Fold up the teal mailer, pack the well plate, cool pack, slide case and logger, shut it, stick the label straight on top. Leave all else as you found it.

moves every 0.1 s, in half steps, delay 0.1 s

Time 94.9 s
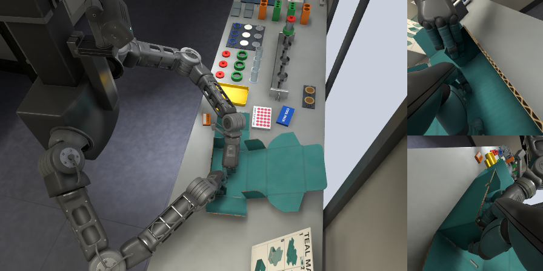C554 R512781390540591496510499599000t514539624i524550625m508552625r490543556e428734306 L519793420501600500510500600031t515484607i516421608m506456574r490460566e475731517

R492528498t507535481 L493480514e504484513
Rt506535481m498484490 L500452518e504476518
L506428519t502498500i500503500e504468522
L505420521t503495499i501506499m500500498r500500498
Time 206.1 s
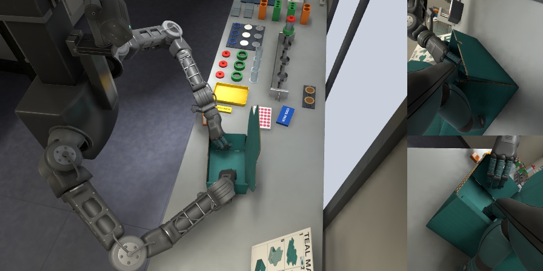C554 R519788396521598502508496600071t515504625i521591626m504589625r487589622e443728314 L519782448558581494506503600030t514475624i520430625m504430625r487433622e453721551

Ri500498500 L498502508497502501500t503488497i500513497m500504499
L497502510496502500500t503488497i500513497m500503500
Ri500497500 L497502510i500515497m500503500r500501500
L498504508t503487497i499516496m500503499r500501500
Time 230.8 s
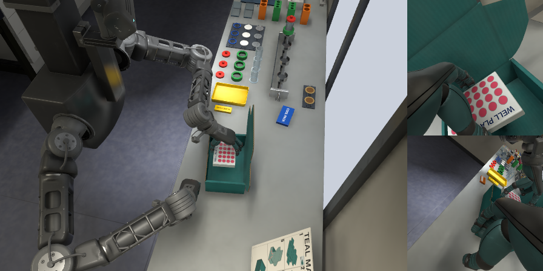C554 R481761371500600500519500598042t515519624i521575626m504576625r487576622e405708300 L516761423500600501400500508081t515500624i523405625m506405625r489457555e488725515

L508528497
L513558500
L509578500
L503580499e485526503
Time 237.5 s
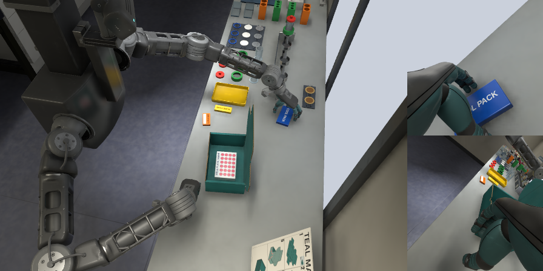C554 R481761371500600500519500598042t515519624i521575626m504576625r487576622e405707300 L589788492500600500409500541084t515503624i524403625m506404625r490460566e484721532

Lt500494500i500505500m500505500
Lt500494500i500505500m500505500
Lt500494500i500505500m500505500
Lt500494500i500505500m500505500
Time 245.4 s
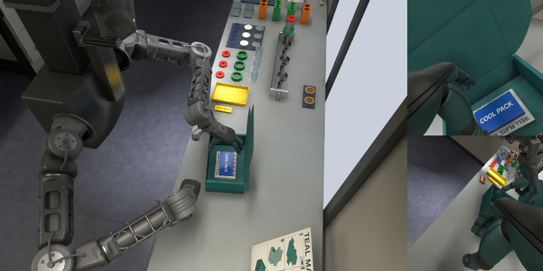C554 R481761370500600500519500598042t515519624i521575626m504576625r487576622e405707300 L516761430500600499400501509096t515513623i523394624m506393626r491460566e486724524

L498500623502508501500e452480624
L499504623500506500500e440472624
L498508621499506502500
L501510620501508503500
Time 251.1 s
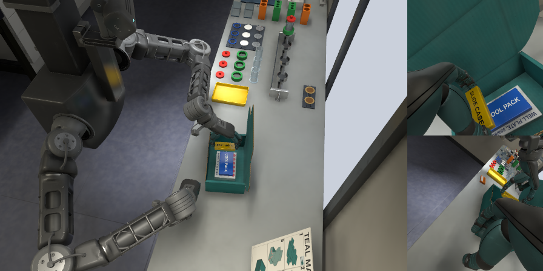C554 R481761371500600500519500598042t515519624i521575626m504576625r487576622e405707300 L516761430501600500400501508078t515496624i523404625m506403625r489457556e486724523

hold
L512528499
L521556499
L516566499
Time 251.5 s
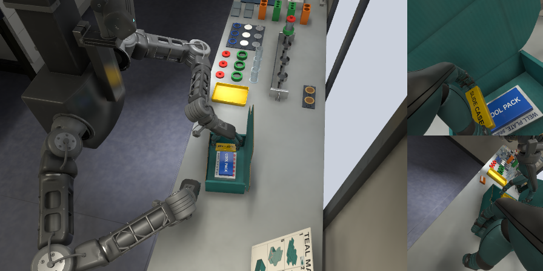C554 R481761371500600500519500598042t515519624i521575626m504576625r487576622e405707300 L517765430500600500400500508078t515496624i523404625m506403625r489457556e486725524

L505560498
L501550498e494512499
L500536500
L500518500
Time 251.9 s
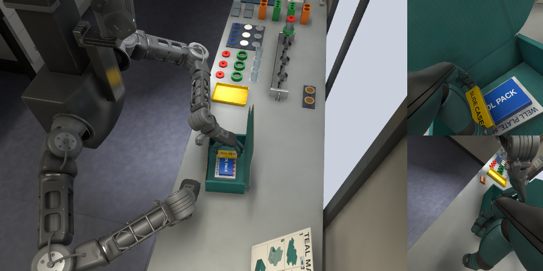C554 R481761371500600500519500598042t515519624i521575626m504576625r487576622e405707300 L519778430501600500400501508078t515496624i523404625m506403625r489457556e484729523

hold
L500500500
hold
Lt500482500i500510502m500509500
Lt500494500i500503500m500503500
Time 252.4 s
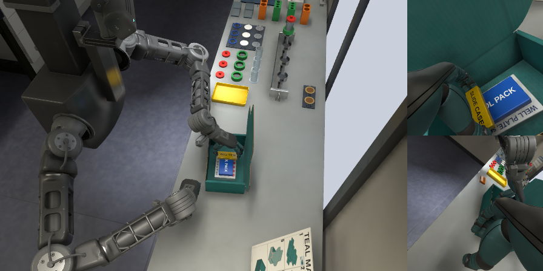C554 R481761371500600500519500598042t515519624i521575626m504576625r487576622e405707300 L519778430501600500400501508078t515496624i523404625m506403625r489457556e483730523

Lt500501500i500499500m500499500
Lt500503500i500497500m500497500
Lt500504500i500495500m500495500
Lt500513499i500492499m500491500r500502504
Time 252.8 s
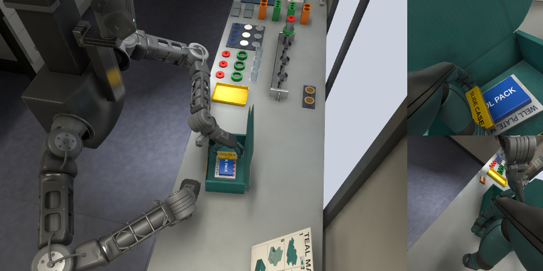C554 R481761371500600500519500598042t515519624i521575626m504576625r487576622e405707300 L519778430501600500400501508083t515499624i524401625m507401625r489457556e483730524

Lt500510500i500496500m500494500r500501505
Li500501501m499500500r500500506
Li500503501m500503500r501501506
Lm500503500
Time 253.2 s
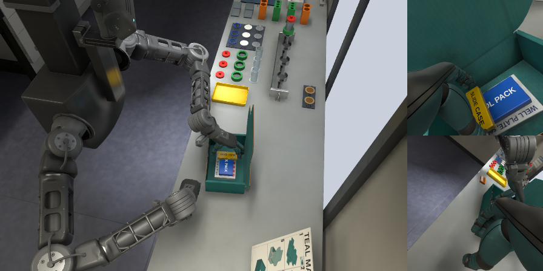C554 R481761371500600500519500598042t515519624i521575626m504576625r487576622e405707300 L519778430501600500400501508096t515510624i524398625m506396625r489458562e483730524

Lt500499500r501502504
L500496500
L500488500r500500501
L500454500
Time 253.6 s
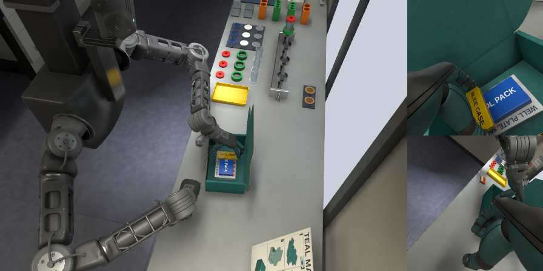C554 R481761371500600500519500598042t515519624i521575626m504576625r487576622e405707300 L519778430501600500400501508095t515508624i524399626m506398625r490460566e483730524

L495420504
L482418522502510501500
L468440544501524503500
L463468576501542503500e466460609
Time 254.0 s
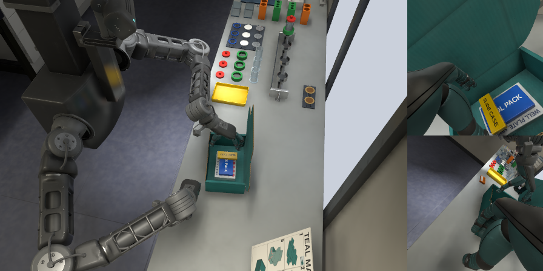C554 R482761370500600500519500598042t515519624i521575626m504576625r487576622e405707300 L516763433500600500401500513095t515508624i524399626m506398625r490460566e485725526

L464488596500556500500e438452637
L466498602500562500500
L467502595499564502500
L471506586501566503500
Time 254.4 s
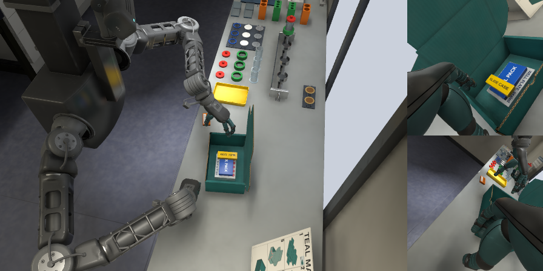C554 R481761371500600500519500598042t515519624i521575626m504576625r487576622e405707300 L509761452500600500414500552095t515508624i524399626m506398625r490460566e473716552

L474510581502566501500
L475514575500564500500
L478518569499562502500
L480522564499562502500
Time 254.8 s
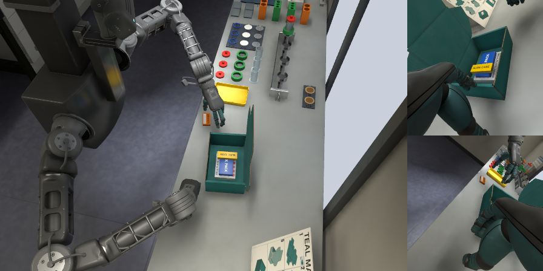C554 R481761371500600500519500598042t515519624i521575626m504576625r487576622e405707300 L503763471500600500453500588095t515508624i524399626m506398625r490460566e452703572

L480524560500562500500
L479528559500564500500
L480530557500564500500
L485520537500544500500
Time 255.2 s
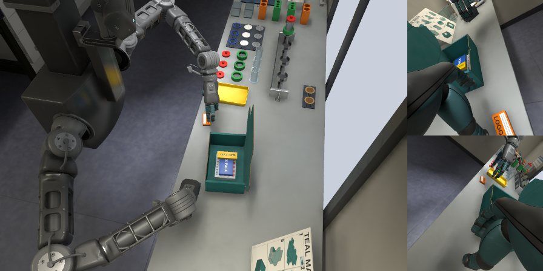C554 R481761371500600500519500598042t515519624i521575626m504576625r487576622e405707300 L499768483500600500491500600095t515508624i524399626m506398625r490460566e446700575

L494508515500520500500
hold
hold
L499532502502494501500
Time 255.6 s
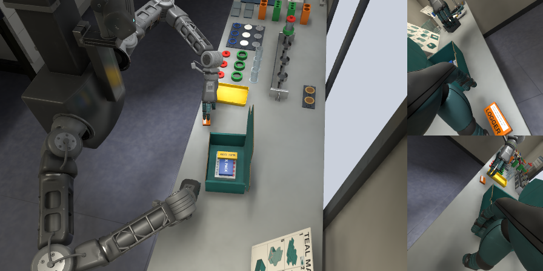C554 R481761371500600500519500598042t515519624i521575626m504576625r487576622e405707300 L498770486500600500506500600095t515508624i524399626m506398625r490460566e446700576

L497564505500490500500
L495570504500490500500
L495556504500494500500
L499546502
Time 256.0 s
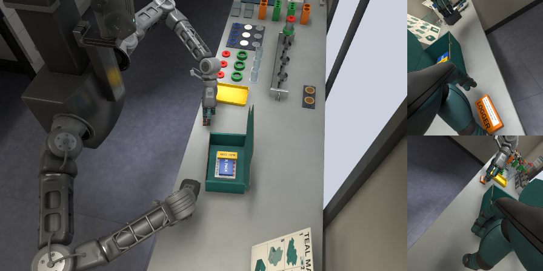C554 R481761371500600500519500598042t515519624i521575626m504576625r487576622e405707300 L498782487500600500500500600095t515508624i524399626m506398625r490460566e446702575

L500536500
L500520500
hold
L500500500
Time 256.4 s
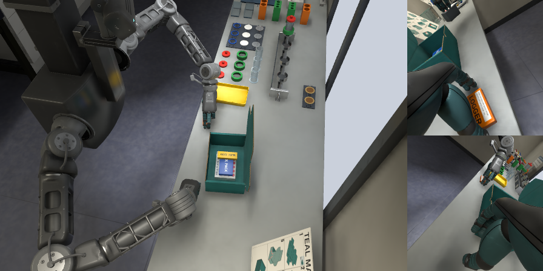C554 R481761371500600500519500598042t515519624i521575626m504576625r487576622e405707300 L498788487500600500499500600095t515508624i524399626m506398625r490460566e447705574

hold
Lt500493501i500501500m500505500
hold
Lt500494500m500505500
L500500500t500496500m500505500
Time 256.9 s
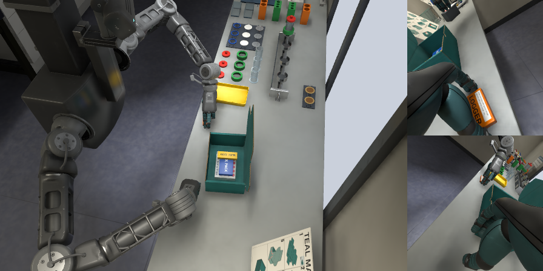C554 R481761371500600500519500598042t515519624i521575626m504576625r487576622e405707300 L498788487500600500499500600085t515503625i523404627m506402625r490460566e447705574

Lt500496500m500505500
Lt500495500m500505500
Lt500495500i500492498m500505500
Lt500496500m500505500
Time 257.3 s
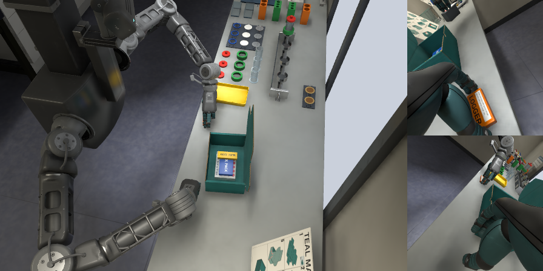C554 R481761371500600500519500598042t515519624i521575626m504576625r487576622e405707300 L498788487500600500499500600076t515497625i523404627m506408625r490460566e447705574

Lt500496500m500505500
Lt500496500m500505500
Lt499500500m500501500
Lt500493500i500503501m500503500r500500499
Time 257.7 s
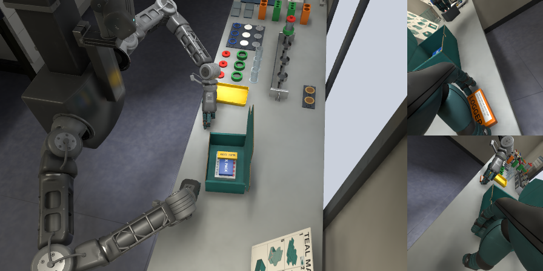C554 R481761371500600500519500598042t515519624i521575626m504576625r487576622e405707300 L498788487500600500499500600075t516494624i523397625m506412625r490460566e447705574

Lt500484499i500507502m500507499r500500497
Lt501477498i500511502m500511498
L500494500t501480498i500508502m500512498r500500497
L500462500t500481498i500507501m500516498r500500497
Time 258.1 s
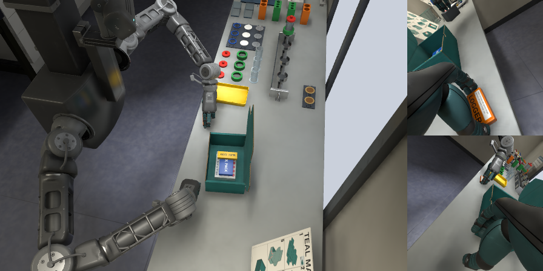C554 R481761371500600500519500598042t515519624i521575626m504576625r487576622e405707300 L498788487500600500499500600066t516489624i523406627m506410625r490460563e447705574

L501428498500498500500t500481498i500505500m500519497
L503416495500492500500r500500497
L504424484500484500500i500503500r500500497
L510440467500468500500
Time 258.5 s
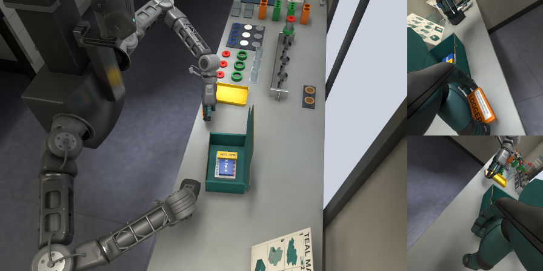C554 R481761371500600500519500598042t515519624i521575626m504576625r487576622e405707300 L498774486500600500495500600065t516490625i523409627m506411625r490460560e445701576

L514454451500452500500t499480498r500499498
L515466440500444500500
L516474434500442500500e540512483
L518478430499440502500r500499499e555522472
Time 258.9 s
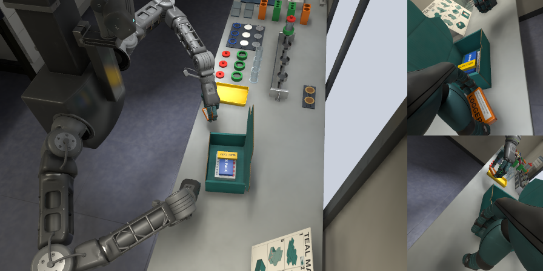C554 R481761371500600500519500598042t515519624i521575626m504576625r487576622e405707300 L500764476500600501461499592065t516490625i523409627m506411625r490459557e447701575

L520478427498438499500
L522484419498436499500
L524486409498434499500r499499499
L529490400498434499500
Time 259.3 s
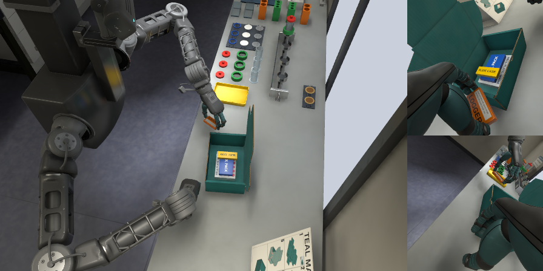C554 R481761371500600500519500598042t515519624i521575626m504576625r487576622e405708300 L504761459500600500425499566065t516490625i523409627m506411625r490458556e461708566

L531494392498438499500
L529498387500444500500e591544349
L528504384500450500500
L528508384501458498500
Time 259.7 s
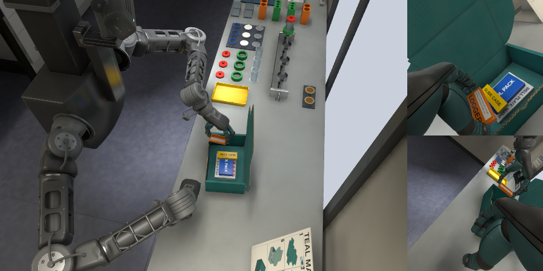C554 R481761371500600500519500598042t515519624i521575626m504576625r487576622e405707300 L511760433500600500403500523065t516490625i523409627m506411625r489457556e485722530

L527510386501468498500
L518506417500482500500
L507504465500492500500
hold
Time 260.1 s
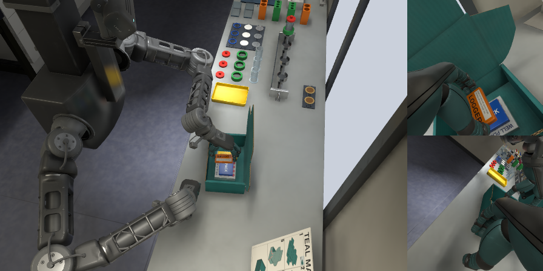C554 R481761370500600499519501598042t515519624i521575626m504576625r487576622e405707300 L515761415500600500400500508065t516490625i523409627m506411625r489457556e489725510

L500502504
hold
L510520498e500500504
L520548501e495508506
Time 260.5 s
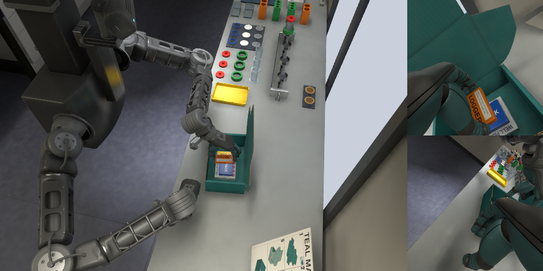C554 R481761371500600500519500598042t515519624i521575626m504576625r487576622e405707300 L515761415500600500400500507065t516490625i523409627m506411625r489457556e489725509

L517562502t498480497m500517498e490518506
L506564501e489522503
L501552498
L500540500
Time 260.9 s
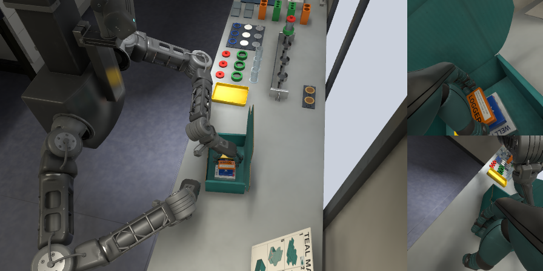C554 R481761371500600500519500598042t515519624i521575626m504576625r487576622e405707300 L518775416500600500400500507065t515490624i523409627m506410625r489457556e487729509

L500522500
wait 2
L500500500
Lt501482498i500502500m500516498
Lt500492500i500501500m500507500
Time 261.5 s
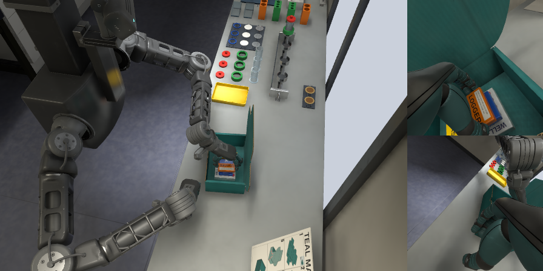C554 R481761371500600500519500598042t515519624i521575626m504576625r487576622e405707300 L518778416500600500400500507065t515489624i523409627m506410625r489457556e486730509

Lt500501500i500499500m500499500
Lt499503500i500498500m500497500
Lt500504500i500496500m500496500
Lt500514500i500493499m500493500r500501503
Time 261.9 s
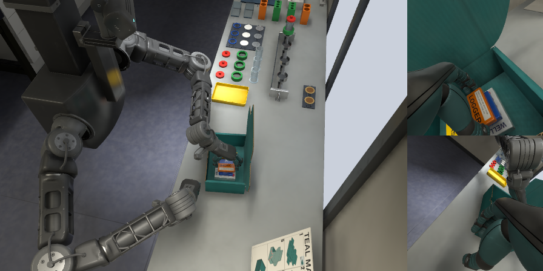C554 R481761371500600500519500598042t515519624i521575626m504576625r487576622e405707300 L518778416500600500400500507069t515492624i523407627m506408625r489457556e486730509

Lt500512500i500492498m500495500r501502506
Li500496499r501502508
Lt500501500i500499499
Li500502499r500501504
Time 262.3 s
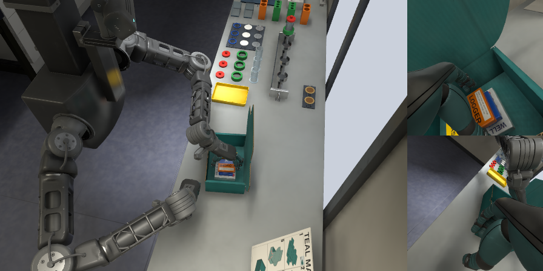C554 R481761371500600500519500598042t515519624i521575626m504576625r487576622e405707300 L518778416500600500400500507088t514504624i523401626m507403625r490459561e486730509

hold
L500498500r500500502
L500494500
L500472500
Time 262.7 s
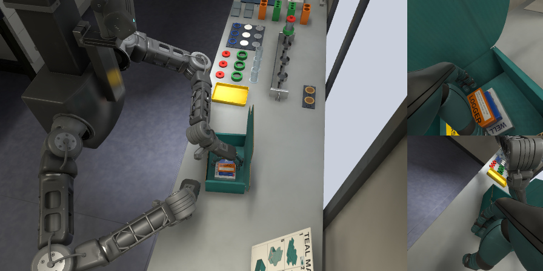C554 R481761371500600500519500598042t515519624i521575626m504576625r487576622e405707300 L518778416500600500400500507086t514504625i523403625m507402625r490460565e486730509

L500442500
L493424501
L483424502e514470498
L481448502
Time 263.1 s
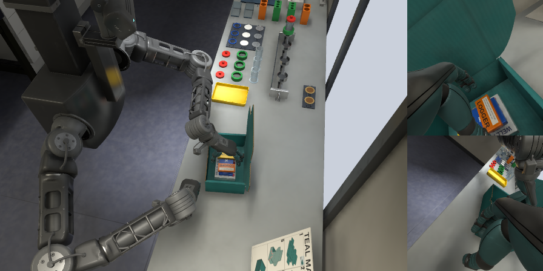C554 R481761371500600500519500598042t515519624i521575626m504576625r487576622e405707300 L517768416500600500400500507086t514504625i523403625m507402625r490460566e488727509

hold
hold
L500500500
hold
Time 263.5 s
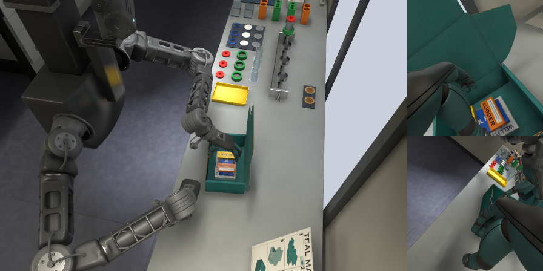C554 R481761371500600500519500598042t515519624i521575626m504576625r487576622e405707300 L515761416500600500400500507086t514504625i523403625m507402625r490460566e489724509

B499494503
B499481508
B500470512
B499469512
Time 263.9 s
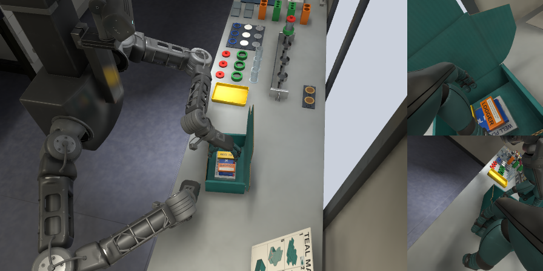C554 R481761369500600500517500599042t515519624i521575626m504576625r487576622e405707297 L514761414500600500400500506086t514504625i523403625m507402625r490460566e488724507

B499479508
hold
hold
hold
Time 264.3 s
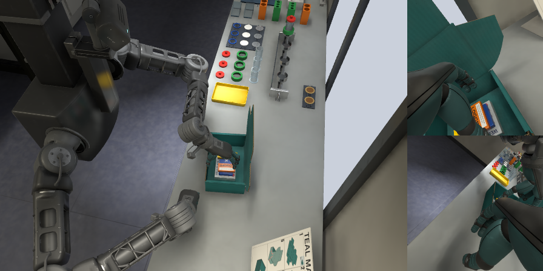C554 R481761362500600500515500599042t515519624i521575626m504576625r487576622e407707288 L513761408500600500400500504086t514504625i523403625m507402625r490460566e484724500

hold
hold
hold
hold
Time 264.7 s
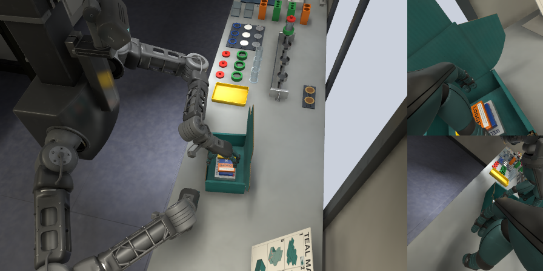C554 R481761362500600500515500599042t515519624i521575626m504576625r487576622e407707289 L513761408500600500400500504086t514504625i523403625m507402625r490460566e484724501

hold
hold
R500498500 L500498500
R500488500e500488500 L500488500e500488500
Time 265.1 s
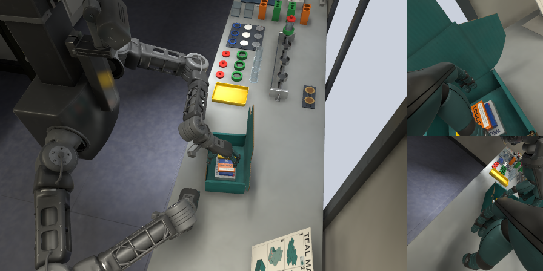C554 R481761362500600500515500599042t515519624i521575626m504576625r487576622e407707289 L513761408500600500400500504086t514504625i523403625m507402625r490460566e484724501

R500472500e500472500 L500472500e500472500
R500458500e500460500 L501458498e500460500
R500454500e500456500 L500454500e500456500
R500458500e500456500 L500458500e500456500
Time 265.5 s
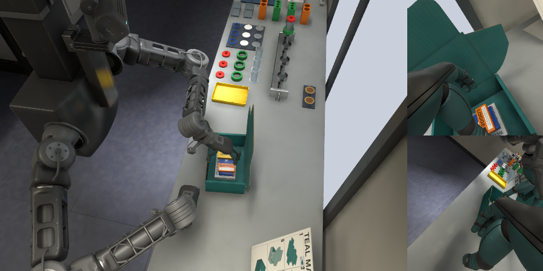C554 R481754362500600500515500599042t515519624i521575626m504576625r487576622e407702289 L513754408500600500400500504086t514504625i523403625m507402625r490460566e484719501

R500470500e500466500 L500470500e499466502
Re500484500
hold
hold
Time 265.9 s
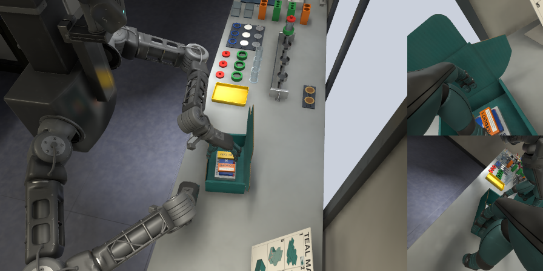C554 R481749362500600500515500599042t515519624i521575626m504576625r487576622e407695289 L513749408500600500400500504086t514504625i523403625m507402625r490460566e484712501

hold
hold
hold
Lt501501500i500498500r500501501
Lt501504499i499496500m499497500r500502515
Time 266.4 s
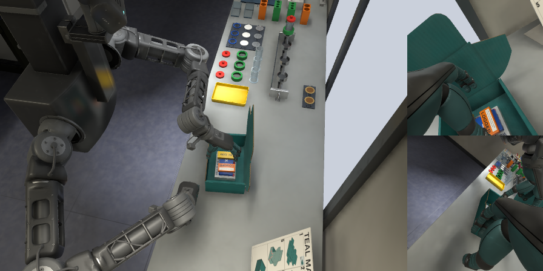C554 R481749362500600500515500599042t515519624i521575626m504576625r487576622e407696289 L513749408500600500400500504087t515504625i523402625m507402625r490460566e484713501

Lt500507499i498494499m498494500r498489540
Lt500507499i498494499m498492500r496450553
Lt500505499r496434539
Lr499446515
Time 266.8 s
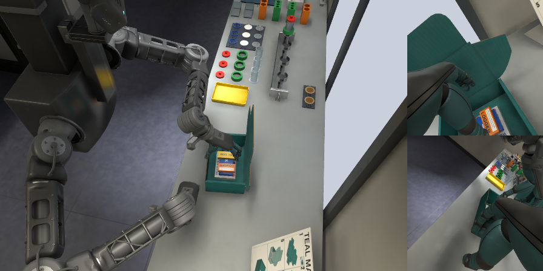C554 R481749362500600500515500599042t515519624i521575626m504576625r487576622e407695289 L513749408500600500400500504096t515511623i522395624m505396626r487434618e484713501

Lr501478500
Lr501492498
Rt500494500i500506500m500506500r500506500 L499498506499506497500
L499490524497528489500
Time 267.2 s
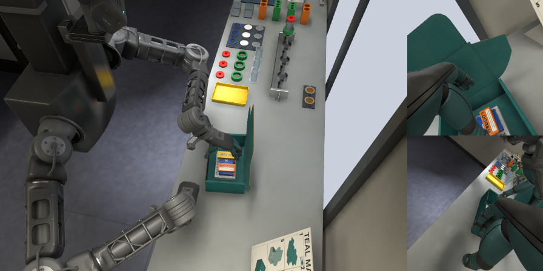C554 R481749362500600500515500599042t515518624i521576626m504576625r487576622e407695289 L513749408500600500400500504096t515512623i521394624m504394625r487396622e484713501

L500482543494552481500
L501480555494562477500
R506494510502506496500 L502480557494564477500e457466626
R528476537509528487500 L503480555494564477500e447458624
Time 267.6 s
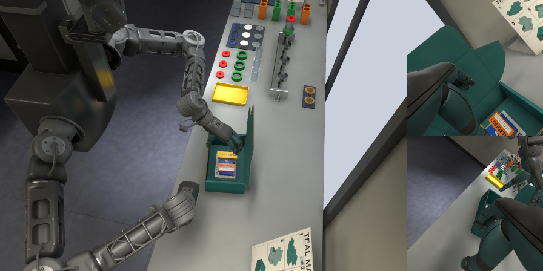C554 R481749362500600500516500599054t515513624i521581626m504581625r487582622e407695289 L514746417513599494410515540096t515512623i521394624m504394625r487394622e480710519

R548458563518552478500 L506478557493564478500
R555452576520560474500 L508480558492560480500
R552452574520556474500 L511480557492556480500
R544458563519546476500 L513482549493546483500e454448559
